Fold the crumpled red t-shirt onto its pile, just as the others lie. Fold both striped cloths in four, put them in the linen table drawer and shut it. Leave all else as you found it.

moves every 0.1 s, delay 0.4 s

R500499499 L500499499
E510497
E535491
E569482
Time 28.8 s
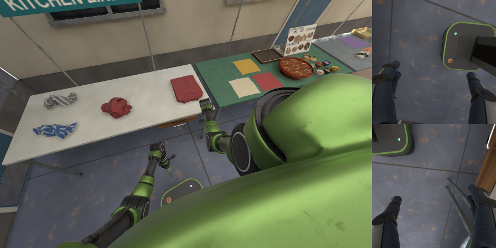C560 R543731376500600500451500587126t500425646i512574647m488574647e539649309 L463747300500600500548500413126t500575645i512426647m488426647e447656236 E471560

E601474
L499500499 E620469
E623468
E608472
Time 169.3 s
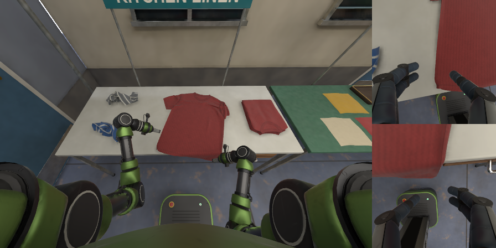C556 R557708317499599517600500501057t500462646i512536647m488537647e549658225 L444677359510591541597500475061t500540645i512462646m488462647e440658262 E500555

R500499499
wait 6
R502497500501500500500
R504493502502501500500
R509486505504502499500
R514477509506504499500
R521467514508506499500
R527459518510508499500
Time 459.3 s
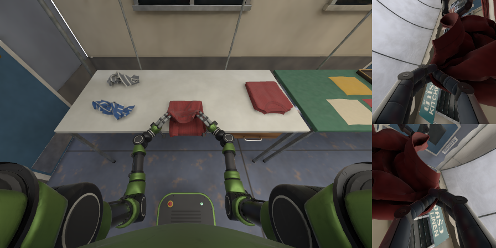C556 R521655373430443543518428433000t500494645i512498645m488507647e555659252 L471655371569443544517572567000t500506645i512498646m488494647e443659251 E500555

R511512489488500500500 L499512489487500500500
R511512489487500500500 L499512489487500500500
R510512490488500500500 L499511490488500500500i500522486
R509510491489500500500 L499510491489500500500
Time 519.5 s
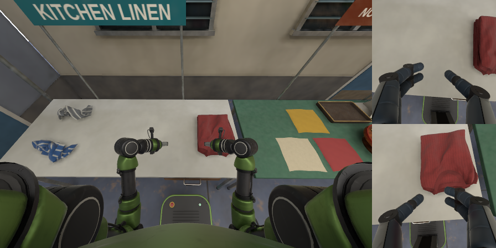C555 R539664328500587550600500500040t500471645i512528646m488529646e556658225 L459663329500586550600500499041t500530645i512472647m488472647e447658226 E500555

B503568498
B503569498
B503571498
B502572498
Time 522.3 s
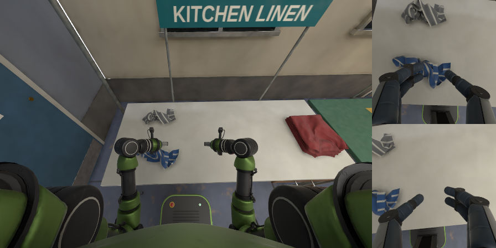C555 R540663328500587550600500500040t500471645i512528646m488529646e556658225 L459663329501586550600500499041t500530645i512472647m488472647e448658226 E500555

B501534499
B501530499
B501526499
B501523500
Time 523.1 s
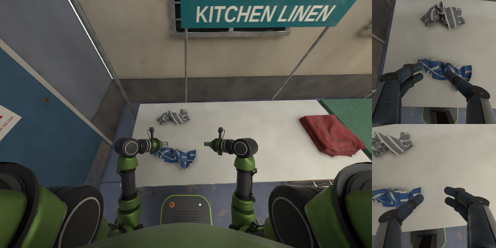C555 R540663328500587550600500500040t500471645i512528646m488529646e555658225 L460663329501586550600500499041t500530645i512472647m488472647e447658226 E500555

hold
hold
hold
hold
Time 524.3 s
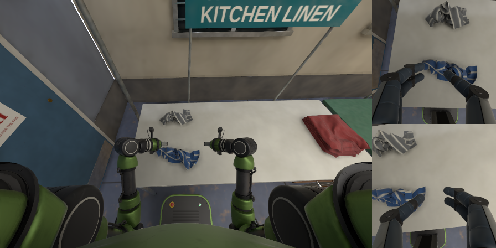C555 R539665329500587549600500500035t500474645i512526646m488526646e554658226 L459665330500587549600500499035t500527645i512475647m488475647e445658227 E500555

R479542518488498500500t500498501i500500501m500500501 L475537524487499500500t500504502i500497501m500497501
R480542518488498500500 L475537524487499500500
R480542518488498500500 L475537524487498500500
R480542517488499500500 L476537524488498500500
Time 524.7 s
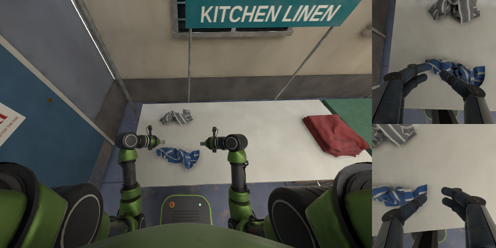C555 R534675333500592540600500500028t500478645i512523646m488523646e555659231 L453674335500592540600500501023t500520644i512480645m488480646e445659234 E500555

R480542517488499500500 L476536524488498500500
R481539516488499500500 L478534522489499500500
R483534514490499500500 L480530519490499500500
R487526511492499500500 L485523515492499500500
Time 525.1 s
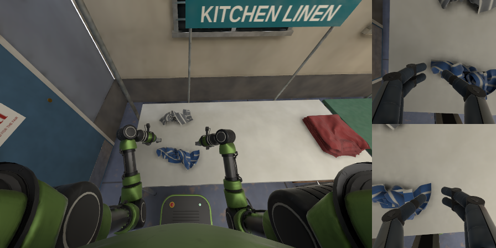C556 R528689338499596527600500503030t500476645i512523647m488523647e555660240 L445686343500596526600500502030t500524646i512477646m488477646e444660246 E500555

R491519507495499500500 L489516510
L494509505497500500500
R498505501499500500500
hold
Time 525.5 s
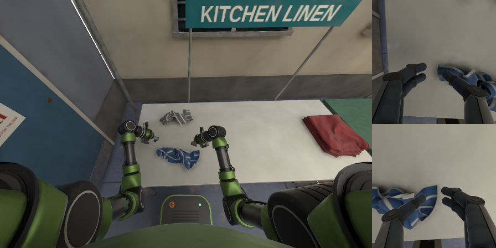C556 R522701343500599514600500503030t500476645i512523647m488523647e553659250 L438697349500599514600500503030t500524646i512477646m488477646e441658257 E500555

hold
hold
R501499499
L500499499
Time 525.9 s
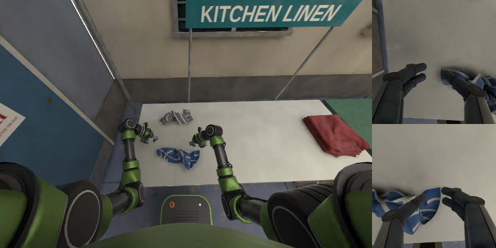C556 R520705345500599511600500504030t500476645i512523647m488523647e553659254 L436700351500599511600499504030t500524646i512477646m488477646e439658262 E500555

R501500498500499500500t500502499i500498499m500498499
R500501498500497500500t500508497i500493498m500493498
R500503497499494500500t500503499i500498499m500498499
R499505496499491500500t500508498i500494499m500494499
R499507495499487500500t500498502i500501501m500501501
R499509494499484500500t500502500i500498500m500498500
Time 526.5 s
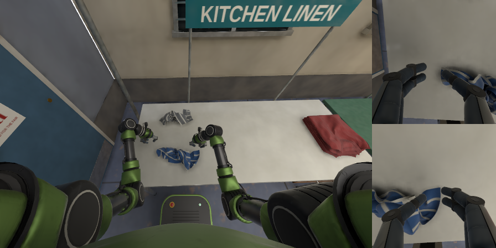C556 R520705345500599511600500504028t500477645i512522646m488522646e553659255 L436700351500599511600500503030t500524646i512477646m488477646e439658262 E500555

R499510493498481499500t500496502i500503501m500502501
R498511493498480499500m500502501
R498511492498480499500
R498511492498480499500
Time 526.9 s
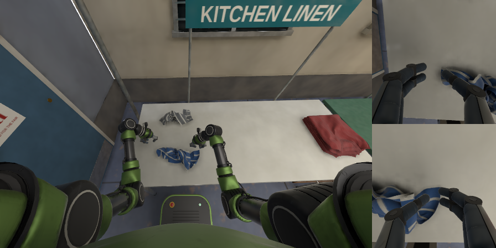C556 R520707344499600510599500515019t500482644i512518646m488518646e552659256 L436700351500599511600500503030t500524646i512477646m488477646e439658262 E500555

R498511492498480499500
R498512492498480499500
R498512493498480500500
R499512492498480500500
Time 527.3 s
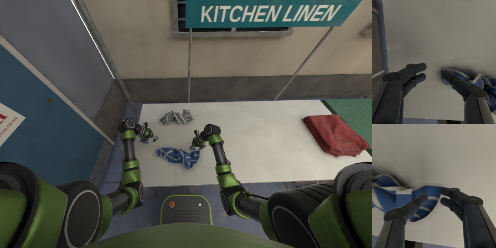C556 R519711341498600507594499535023t500479646i512520646m488520647e552658258 L436700351500599511600500503030t500524646i512477646m488477646e439658262 E500555

R499512493498482500500
R499511494499484499500
R499512496499488499500
R500512496
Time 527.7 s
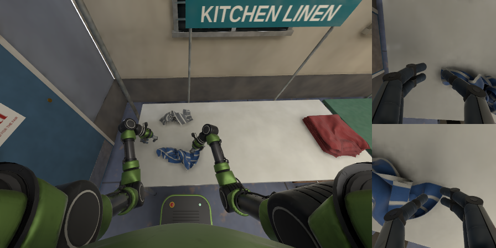C556 R519714339498600505584499555024t500479646i512520646m488520647e551658261 L436700351500599511600500503030t500524646i512477646m488477646e439658262 E500555

R500512498500496500500
R500512498
R500510499
R500507499
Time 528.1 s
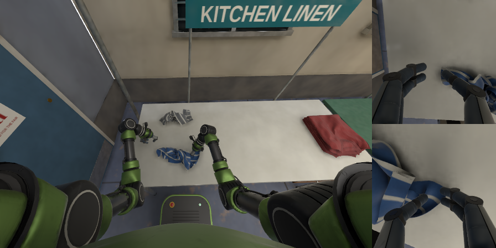C556 R518718338498600503573500568024t500479646i512520646m488520647e550657263 L436700351500599511600500503030t500524646i512477646m488477646e439658262 E500555

R500504499
hold
hold
hold
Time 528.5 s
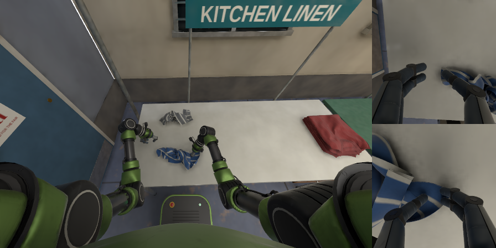C556 R518722337498600503572500570024t500479646i512520646m488520647e550657264 L436700351500599511600500503030t500524646i512477646m488477646e439658262 E500555

Rt500505500i500496500m500496500
hold
Rt500505500i500495500m500496500
Rt500505500i500495500m500496500
R501502499t500505500i500495500m500496500
Rt500505500i500495500m500496500
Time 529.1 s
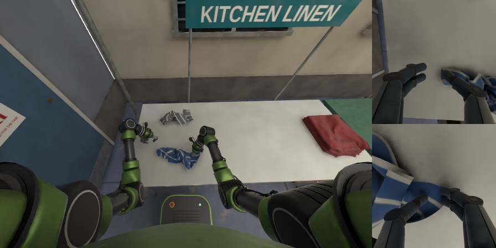C556 R518722338498600503571500570022t500480645i512519646m488519646e550657264 L436700351500599511600500503030t500524646i512477646m488477646e439658262 E500555

Rt500505500i500495500m500496500
Rt500505500i500495500m500496500
Rt500504500i500495500m500496500
Rt500505500i500495500m500496500
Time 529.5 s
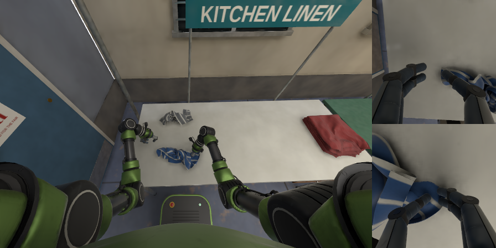C556 R518722338497600503571500570011t500486645i512513647m488515646e550657264 L436700351500599511600500503030t500524646i512477646m488477646e439658262 E500555

Rt500505500i500495500m500496500
Rt500505500i500495500m500496500
Rt500501500i500494500m500495500
Rm500495500
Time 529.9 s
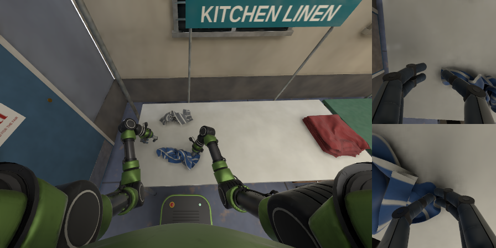C556 R518722338497600503571500570001t500492645i512508647m488511646e550657264 L436700351500599511600500503030t500524646i512477646m488477646e439658262 E500555

Rt500502499i500498499m500499500
Rt500515493i500489494m500490495
Rt500526484i500480488m500482490
Rt500532478i500474484m500476486
hold
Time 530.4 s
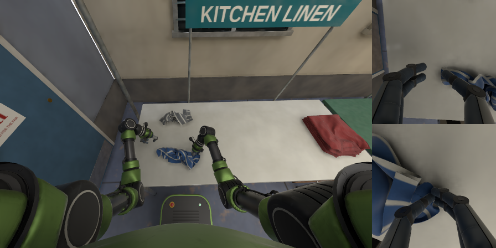C556 R518722338497600503571500570000t500493646i512503648m488507647e550657264 L436700351500599511600500503030t500524646i512477646m488477646e439658262 E500555

Rt500525482i500478486
Rt500520485i500483489m500483490
Rt500519486i500485490
Rm500484491
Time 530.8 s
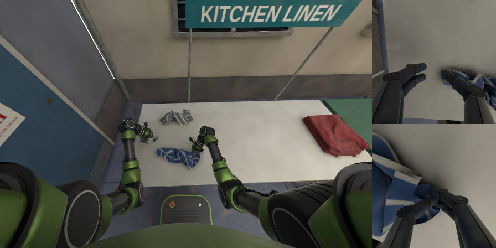C556 R518723337498600503571500570000t500503641i512497644m488502644e550657264 L436700351500599511600500503030t500524646i512477646m488477646e439658262 E500555

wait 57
R501498499
R501497500
R502494500501500501500
R503491501502500501500
R504488501505500502500
R504485501507500503500
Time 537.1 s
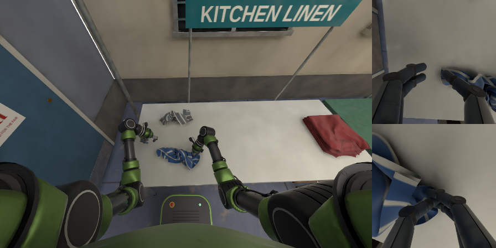C556 R518723337497600503572500570000t500506640i512493642m488500643e550657264 L436700351500599511600500503030t500524646i512477646m488477646e439658262 E500555

R504482500511500505500
R504479501513500507500
R503479500515499507500
R503481501514499507500t500499501i500503501m500500501
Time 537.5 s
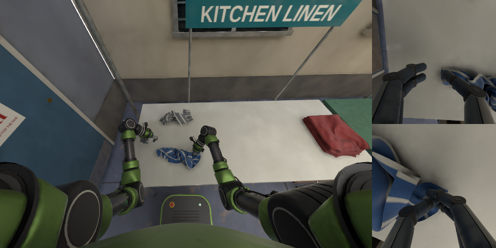C556 R519720338496600506572499570000t500506640i512493642m488500643e551657263 L436700351500599511600500503030t500524646i512477646m488477646e439658262 E500555

R502485500512499505500t500496502i500505502m500502502
R501489500508500504500t500495502i500506502m500504502
R501493500505500502500t500494502i500506503m500504502
Rt500493502i500507503m500505502
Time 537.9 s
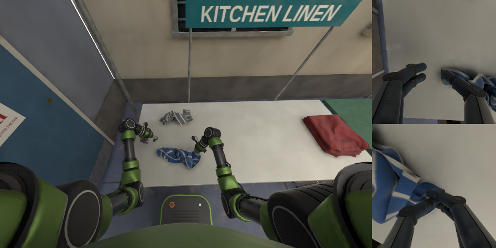C556 R520714339489598519572494570000t500506640i512493642m488500643e552659256 L436700351500599511600500503030t500524646i512477646m488477646e439658262 E500555

Rt500492503i500508504m500505502
hold
R500500499t500493502
Ri500509504m500506502
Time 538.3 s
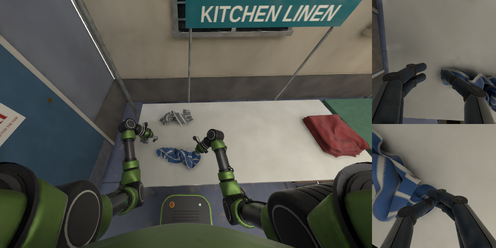C556 R520711339485595528572491569000t500503641i512495643m488503645e553659251 L436700351500599511600500503030t500524646i512477646m488477646e439658262 E500555

Rt500493502
Rt500493502
Ri500510505
Rt500492502i500511505m500507503
hold
Rm500508503
Ri500512506
Rt500492502
Rm500508503
hold
R500500499500501500500t500491503i500516507m500504501
R500500499499502500500t500480505i500527508m500511501
